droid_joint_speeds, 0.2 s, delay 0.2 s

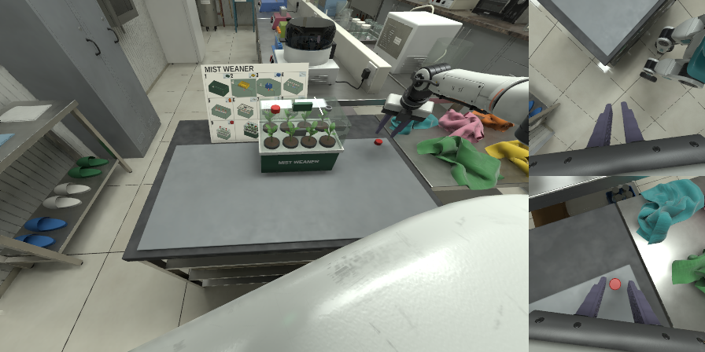R joints 88 71 -104 51 -91 60 -147, 494 -718 76, 22 -26 -94, -76 -65 0, 46. L joints 105 81 -72 123 111 -115 -10, 311 360 291, 0 0 -100, -84 -54 -1, 20. Torso joints 367. Base. Head -23 52. Camera 140 -29 529, 57 -24 -78, -39 -92 0

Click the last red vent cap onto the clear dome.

[-0.25, -0.10, 0.00, -0.14, 0.12, -0.21, -0.02, 0.64, 0.00, 0.01, 0.00, 0.00, 0.00, 0.00, 0.00, 0.85, 0.000, 0.000, 0.000, 0.00, 0.00, 0.00]
